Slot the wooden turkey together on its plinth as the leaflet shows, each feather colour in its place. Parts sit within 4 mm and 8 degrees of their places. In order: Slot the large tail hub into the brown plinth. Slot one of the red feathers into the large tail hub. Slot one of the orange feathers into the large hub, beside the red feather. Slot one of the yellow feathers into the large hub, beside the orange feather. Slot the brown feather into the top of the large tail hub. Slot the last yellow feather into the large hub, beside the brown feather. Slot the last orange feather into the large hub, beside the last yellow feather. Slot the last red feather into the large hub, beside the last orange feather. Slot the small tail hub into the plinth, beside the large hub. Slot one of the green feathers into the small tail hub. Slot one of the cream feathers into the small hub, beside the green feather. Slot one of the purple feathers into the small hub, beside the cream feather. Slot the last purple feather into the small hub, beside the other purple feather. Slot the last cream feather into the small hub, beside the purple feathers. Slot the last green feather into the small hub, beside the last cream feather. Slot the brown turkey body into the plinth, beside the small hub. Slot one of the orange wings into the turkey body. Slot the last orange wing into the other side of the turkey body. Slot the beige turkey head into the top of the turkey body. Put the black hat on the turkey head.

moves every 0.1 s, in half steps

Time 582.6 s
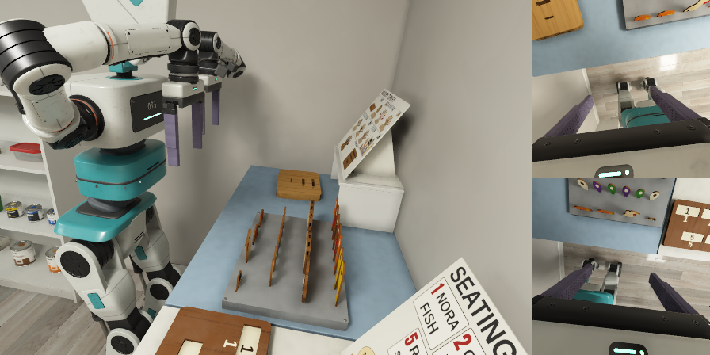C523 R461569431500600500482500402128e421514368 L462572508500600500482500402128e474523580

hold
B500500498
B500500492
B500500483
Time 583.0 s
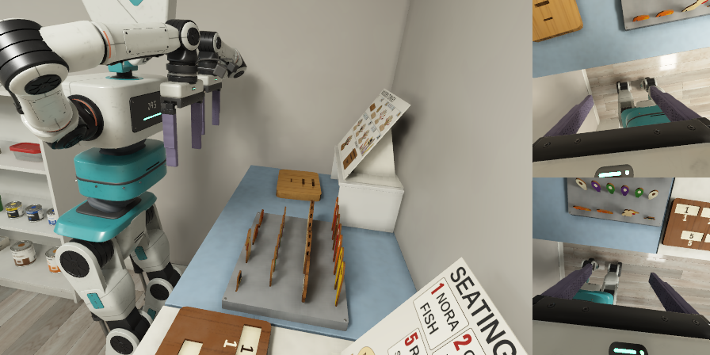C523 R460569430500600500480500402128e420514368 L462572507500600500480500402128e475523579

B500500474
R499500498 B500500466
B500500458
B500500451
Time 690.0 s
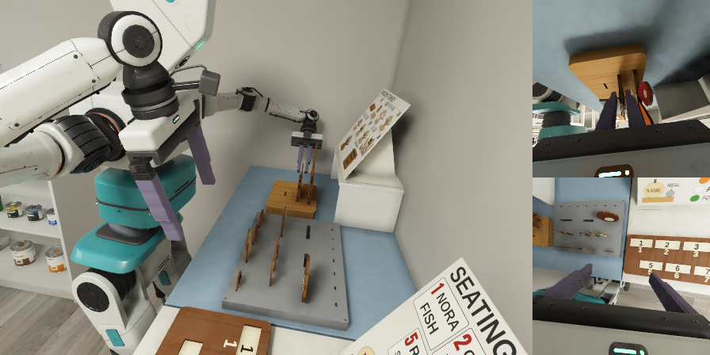C523 R479569366522595521479525406128e410543317 L550618540486566427598500481018e487556577

L503486516
L506474529
L506466529504500499500
L504464523509500498500
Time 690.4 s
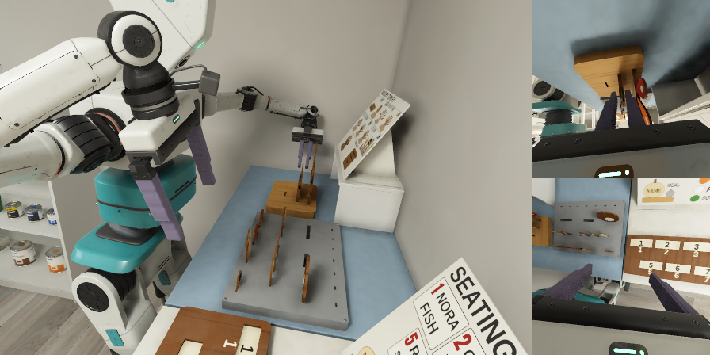C523 R479569366522595521479525406128e410543317 L551613545486567427598500481018e488555577

L499464498512500498500
L493466470514500498500
L487472441517500499500
L481478419519500497500
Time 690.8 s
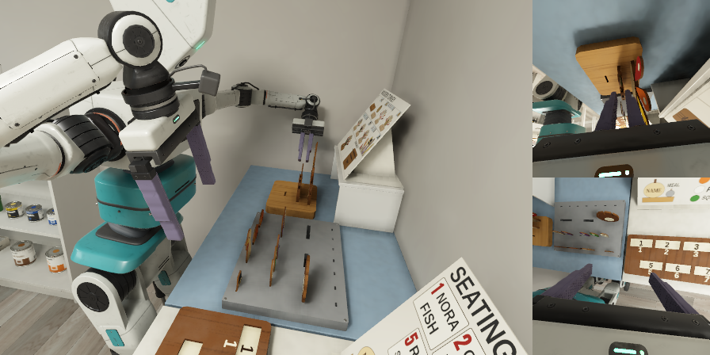C523 R479569366522595521479525406128e410543317 L549606540487575435598500481018e483552580

L480486407517500496500
L478490403516500497500
L479494400513500497500
L477498399512500498500e515488490
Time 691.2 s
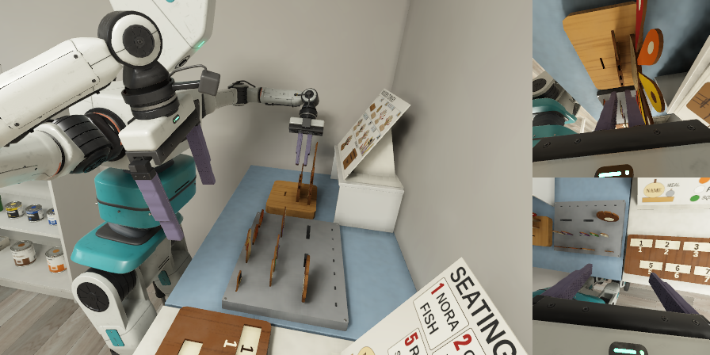C523 R479569366522595521479525406128e410543317 L545604519490583446598500482018e481552581

L477500399512500498500e527484485
L479502400512500498500e537486479
L479506400512498498500e545488473
L477510402512498498500e550482466
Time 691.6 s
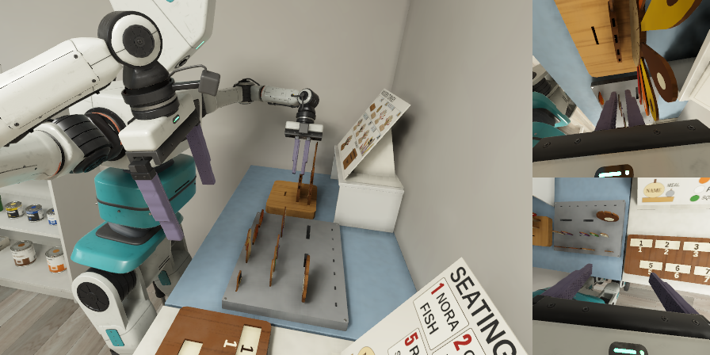C523 R479569366522595521479525405128e410543317 L540604496492589454598500482018e488548576

L476512400512500498500
L477514402512500498500
L477516402509500498500
L479514400509500498500
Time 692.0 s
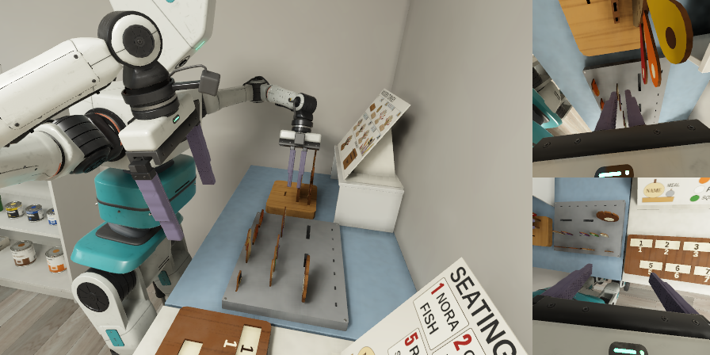C523 R479569366522595521479525406128e410543317 L534607474493592463598500482018e502544565

L477512399509500498500e562476422
L477512399509500498500e557474415
L479510400506498498500e550476411
L479510400506498498500e545480402
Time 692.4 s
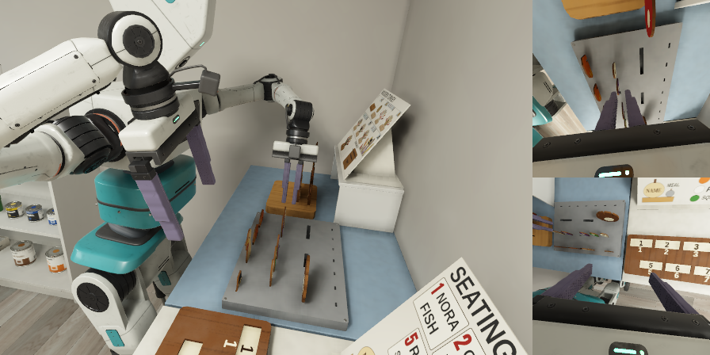C523 R479569366522595521479525406128e410543317 L529610452494595469598500483018e515539546

L480508399507500499500
L480508399507500499500
L480508399506500498500
L479510400507500496500
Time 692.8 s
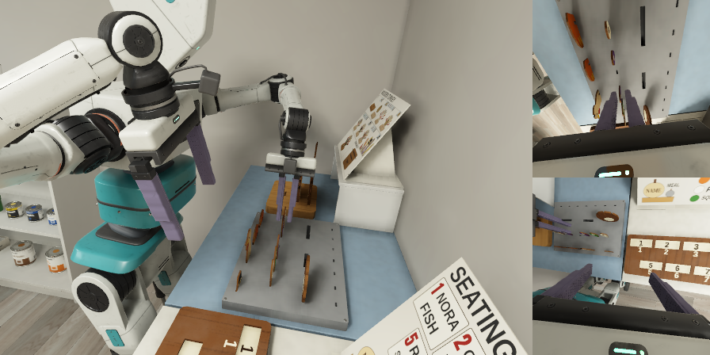C523 R479569366522595521479525405128e410543317 L524612430495597475598501483018e522536521

L479512400507500496500
L479512400509500498500
L482514408509500498500
L484518416507500496500
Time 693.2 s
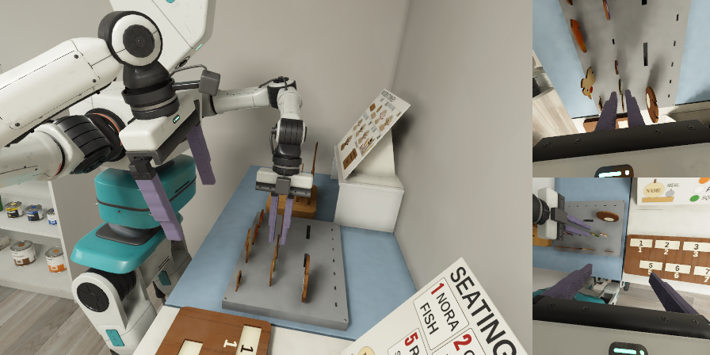C523 R479569366522595520479525405128e410543317 L519615408497598483598500483018e521537494

L487524435507500496500
L491528452509500498500
L497534474
L499540490502500499500
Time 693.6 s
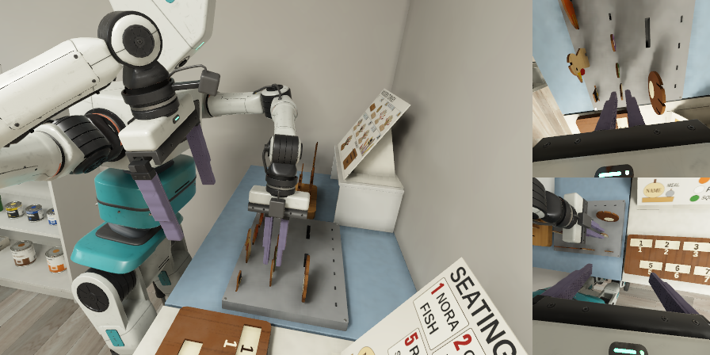C523 R479569366522595521479525406128e410543317 L517621397498599489598500483018e516541479

L502536499
L500528500
L501520502
L500512500
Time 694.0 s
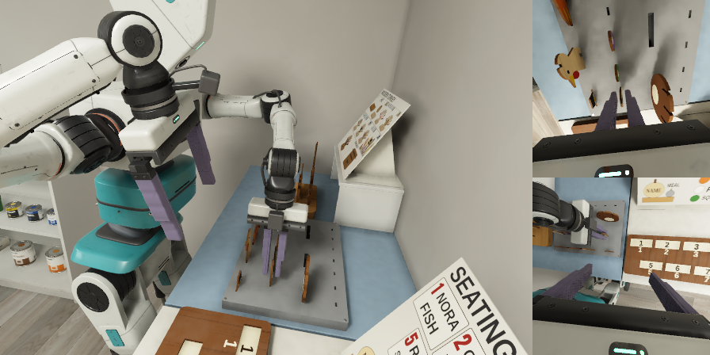C523 R479569366522595521479525406128e410543317 L517628397498599489598500483018e516545478

hold
L500502500
hold
hold
L500498500500500500482
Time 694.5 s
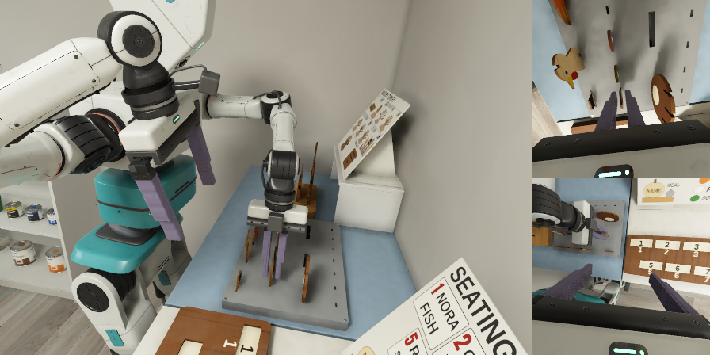C523 R479569366522595521479525406128e410543317 L517629397498599489598500483018e516545478

hold
L500500500
hold
hold
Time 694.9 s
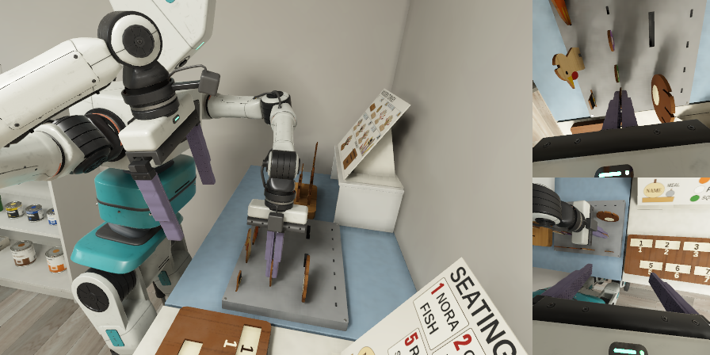C523 R479569366523595521479525406128e410543317 L517628397498599489598500483003e516545478

hold
hold
hold
L500482500
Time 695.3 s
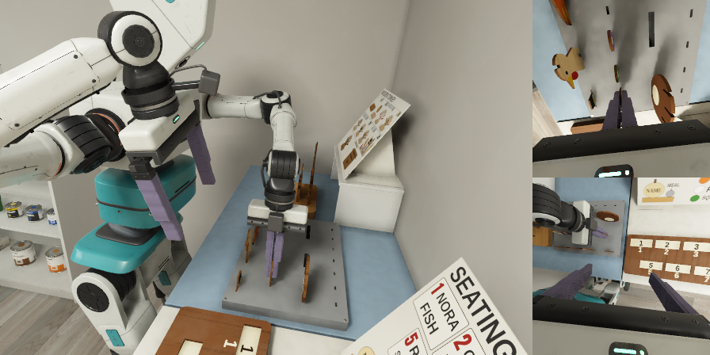C523 R479569366522595521479525406128e410543317 L517628397498599489598500483003e516545478

L500460500e497472503
L501446502
L501438507497500500500
L505424522493500501500
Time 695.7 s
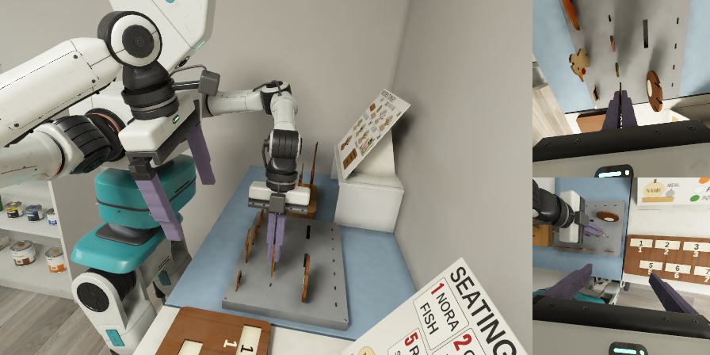C523 R479569366522595521479525406128e410543317 L517615398499599487598499483003e516538480

L508416540491500502500
L513420562490500503500
L516432578490500503500
L519444588491500505500
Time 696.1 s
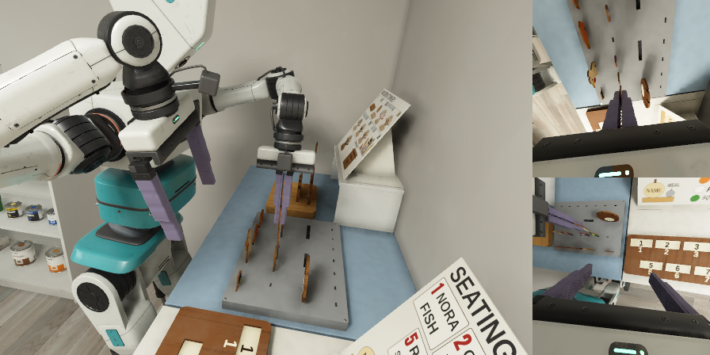C523 R479569366523595521479526406128e410544317 L521599413497598479599499483003e520530499

L520454593491500505500
L520464598490500503500
L521472600488500502500e486502619
L523476601488502502500
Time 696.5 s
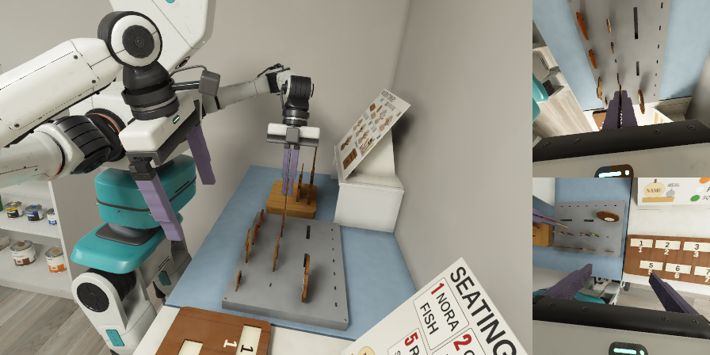C523 R479569366523595521479526406128e410544317 L526591434496595470599499483003e519530526

L523480601488502505500
L523486601485500504500
L523490601483500504500
L524494600480500504500
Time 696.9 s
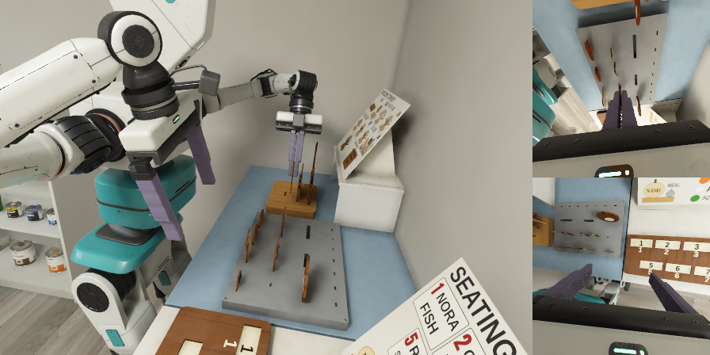C523 R479569366523595521479526406128e410544317 L531587456493590458599499483003e511537551

L524502600481502505500
L525508602481502505500e434534580
L525514602483500504500
L523516601486500502500
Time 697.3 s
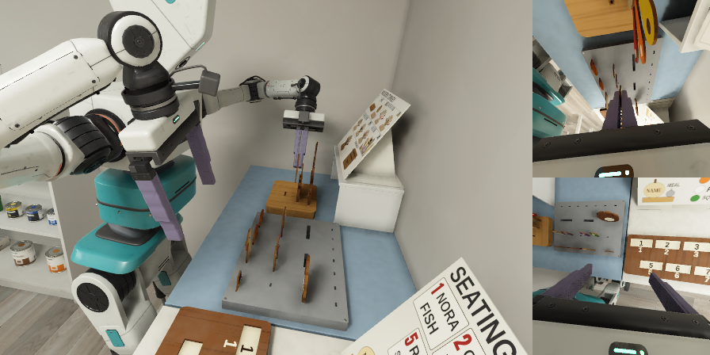C523 R479569366523595521479526406128e410544317 L536590479490583445598500482003e496546570

L521518600488500502500
L523520601491500502500
L521520603494500502500
L521520603494500502500
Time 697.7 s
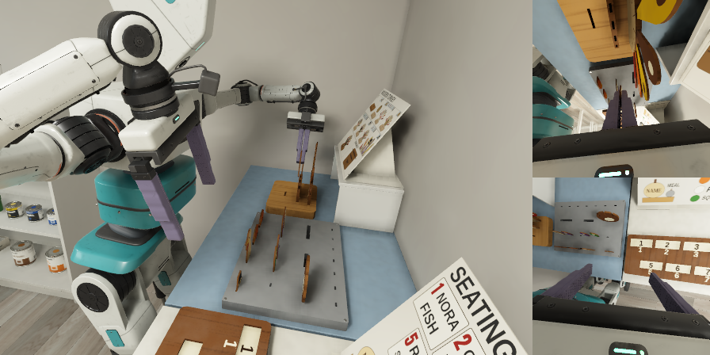C523 R479569366523595521479526406128e410544317 L541594501489578439598500482003e485551579

L521522603494500502500
L521522603496500501500
L523522601496500501500
L522522594496502501500
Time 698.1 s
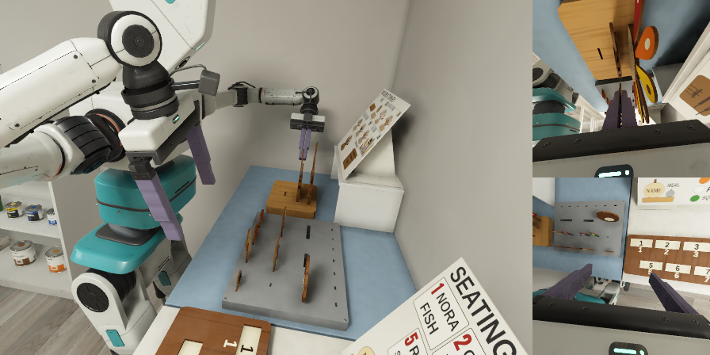C523 R479569366523595521479525406128e410544317 L546598524488575435598500482003e480553581

L518522587497500500500
L514520569e506498495
L511518553500500500500e509496492
L508518528e509500492
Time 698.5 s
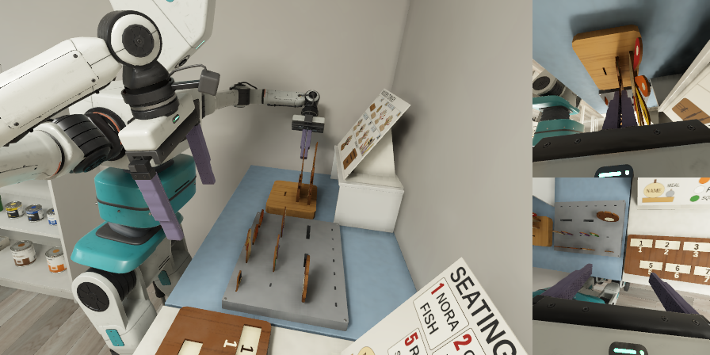C523 R479569366523595521479525406128e410543317 L549602538488573433598500482003e482553580

L502520509e506504498
L502514499500500500500e502502499
L499508496e500500500
L499506496
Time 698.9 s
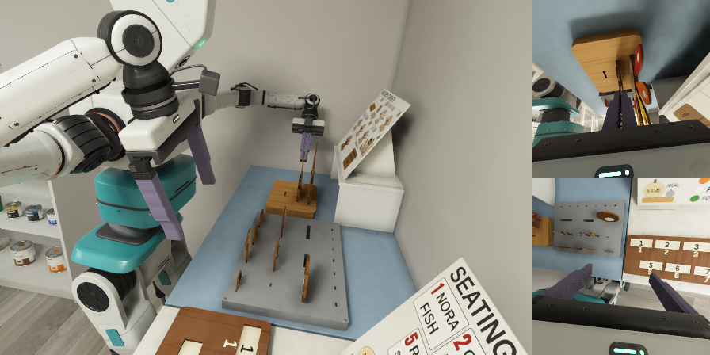C523 R479569366523595521479525406128e410543317 L549605538488573433598500482003e483553580

hold
hold
hold
L502500499502500499500
L502502499
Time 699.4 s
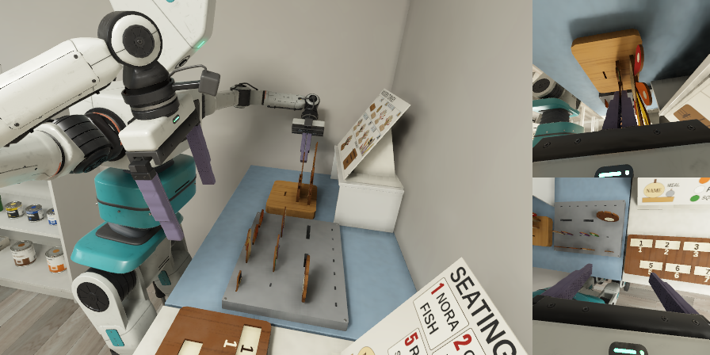C523 R479569366522595521479525406128e410543317 L549606537488574434598500482003e482553580

L502504499500500497500
L499508496
L498510494
L498514491
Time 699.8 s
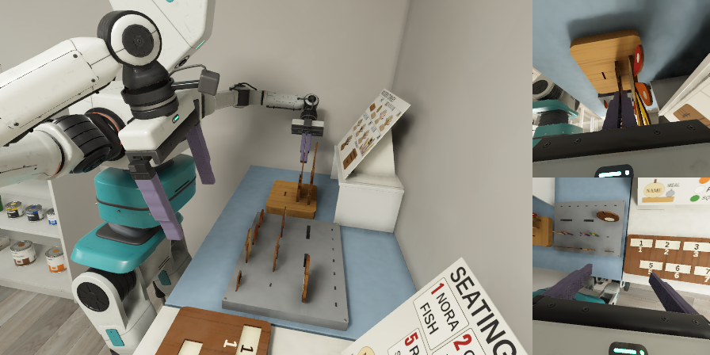C523 R479569366523595521479525406128e410543317 L549606537490574433598498483003e482553580

L500500500500500500500
L500500500501500502500
hold
hold
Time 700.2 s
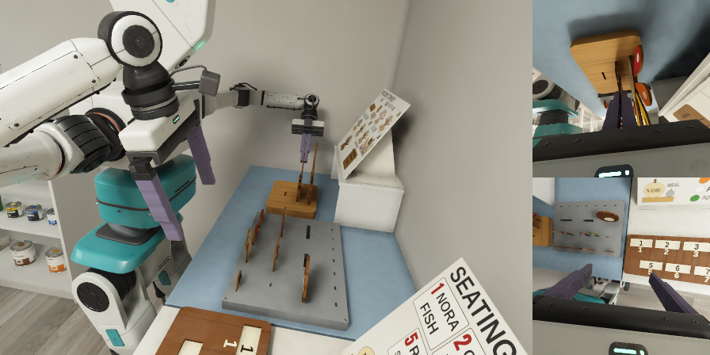C523 R479569366522595521479525406128e410543317 L550606537489574434598499483003e482554580

hold
hold
L498500501501502502500
L497498503
L497498503500502500500
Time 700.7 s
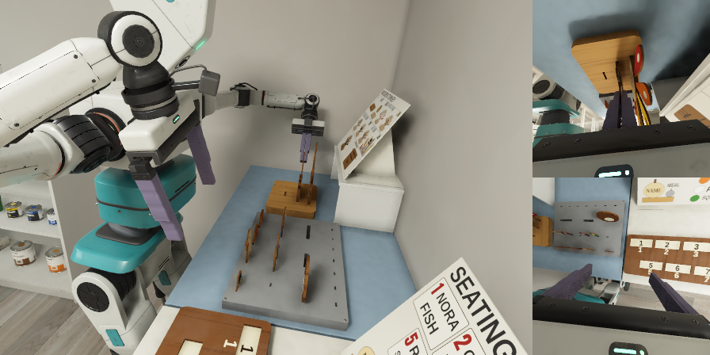C523 R479569366522595521479525406128e410543317 L549606537488574434598499482003e482553580

L498498501
hold
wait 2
L500502500500500503500
L502504499501498504500
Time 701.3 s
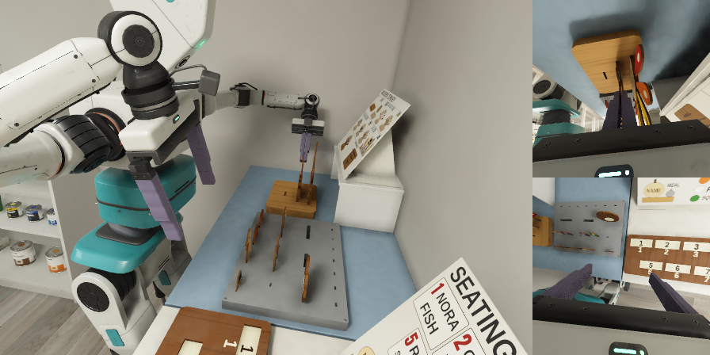C523 R479569366523595521479525406128e410543317 L549606538488574434598500481003e482553580

L500506497
L499508496501500502500
L499510493
L500500500500500500500
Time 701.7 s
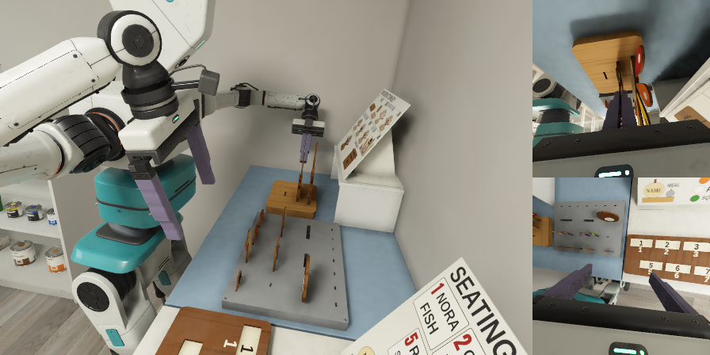C523 R479569366523595521479525406128e410543317 L549606537487574434598501482003e483554580

hold
hold
hold
hold
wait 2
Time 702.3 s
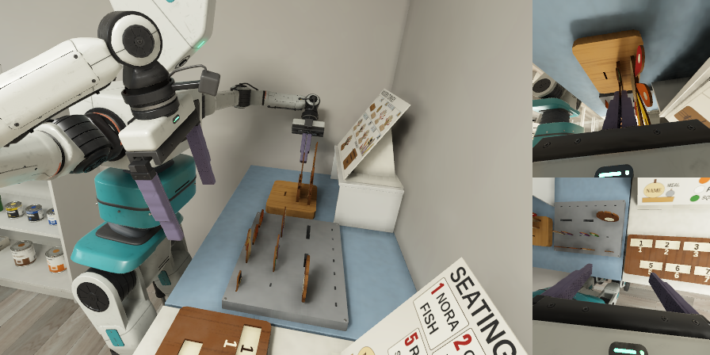C523 R479569366522595521479525406128e410543317 L549606537487574434598501482003e483554580

L500498503500502500500
L500496503
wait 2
L498500501
hold
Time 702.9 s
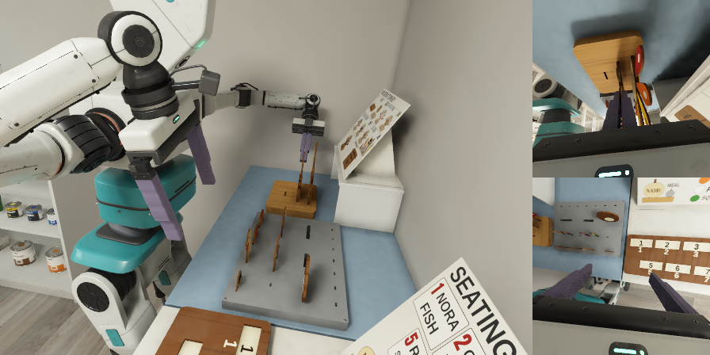C523 R479569366522595521479525406128e410543317 L549606538487574434598501481003e483553580

hold
hold
L501488502
L503476503496500501500
L502476506490500501500
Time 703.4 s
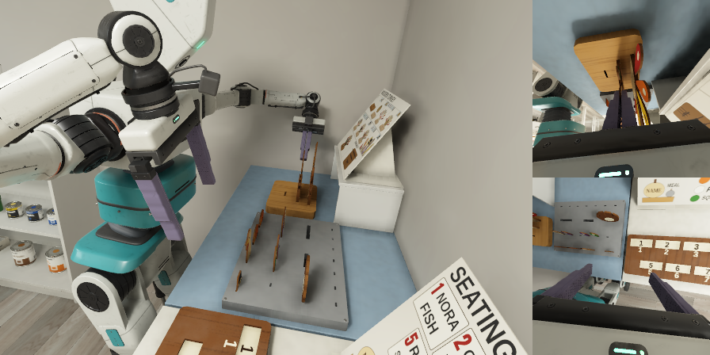C523 R479569366523595521479525406128e410543317 L549603538487574434598501481003e483553580

L502486509487500500500
L501496507488500502500
L500504500491500502500
L499512493496500501500
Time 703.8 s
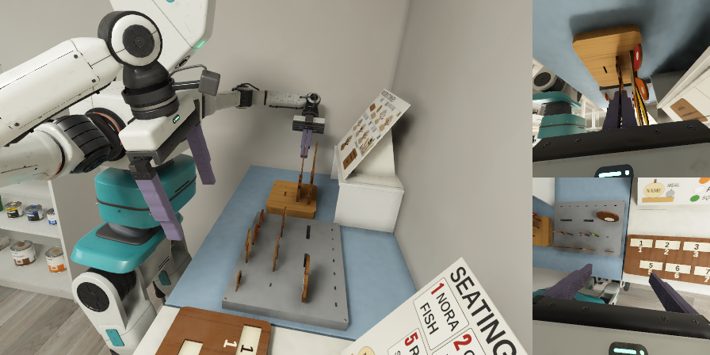C523 R479569366522595521479525406128e410543317 L549602539486568428598501481003e484554579

L498514491497500500500
L496512493
L499508496
L500504497
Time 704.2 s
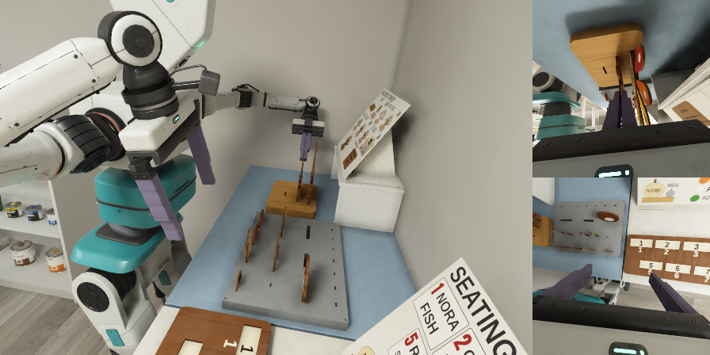C523 R479569366523595521479525406128e410543317 L549604538486567427598500481003e484554579

hold
hold
L500500500
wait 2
L500502500
L502504499
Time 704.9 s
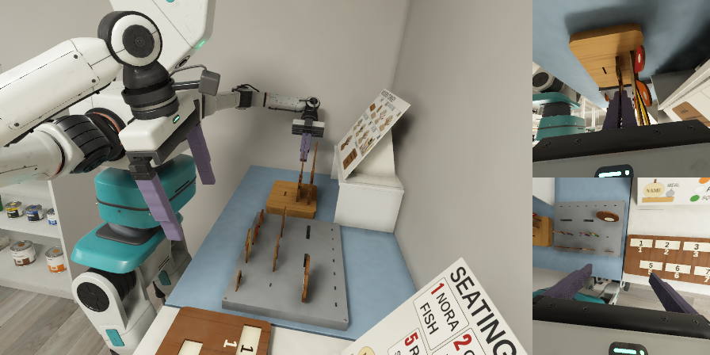C523 R479569366522595521479525406128e410543317 L549605538486567427598500481003e484554579

L502504496
L500506494
L499508493
L499510493498500501500
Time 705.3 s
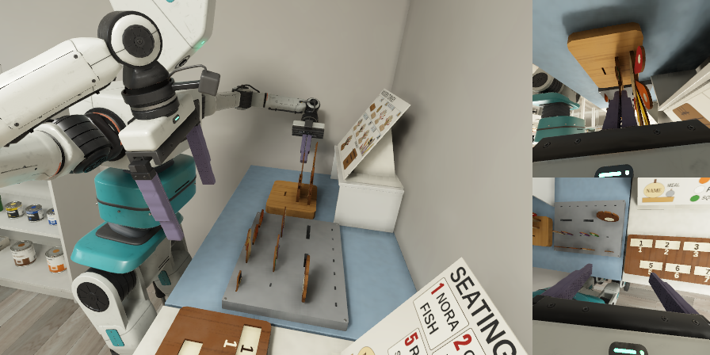C523 R479569366523595521479525406128e410543317 L549606537486567427598500482003e484555579

L498512491
L498516488
L500500500
hold
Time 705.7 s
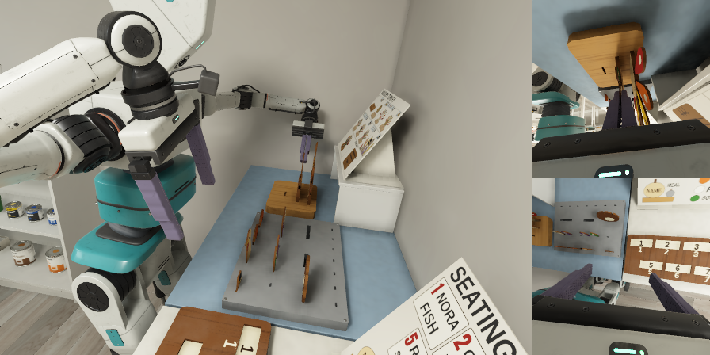C523 R479569366523595521479525406128e410543317 L549606537486566426598501481003e484555579

hold
hold
hold
hold
L500494503
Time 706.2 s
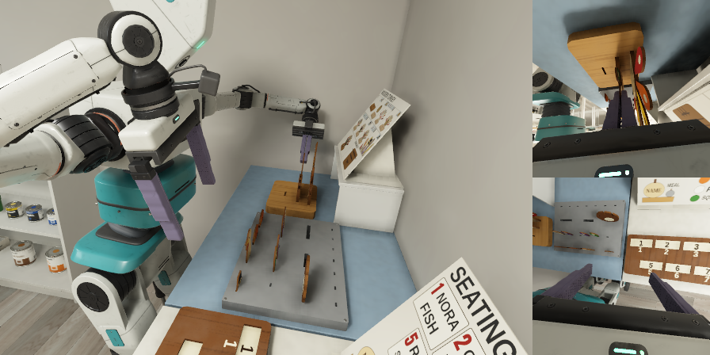C523 R479569366522595521479525406128e410543317 L549606537485566427598501481003e485555579

L498488504503502500500
L500490503
hold
hold
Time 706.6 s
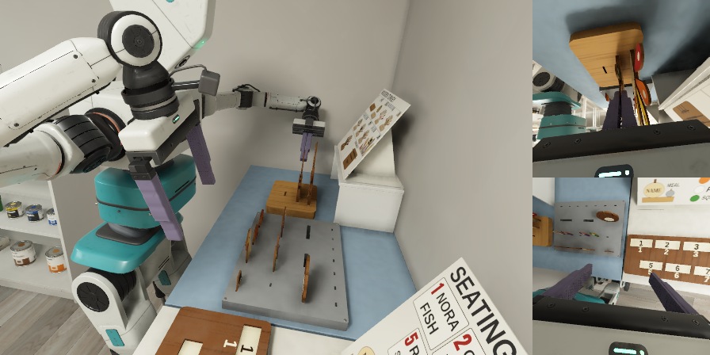C523 R479569366522595521479525406128e410543317 L549604537485567428598501480003e485554579

hold
hold
L498504501499498498500
L497506500497498500500
hold
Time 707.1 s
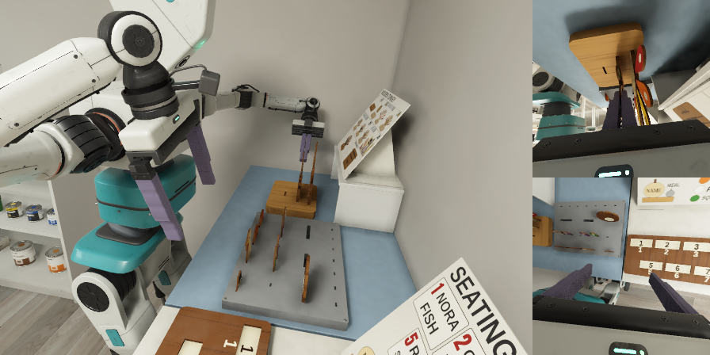C523 R479569366523595521479525406128e410543317 L549605537485566427598501481003e484555579

L499502498
L500506497
L499508496
L499508493
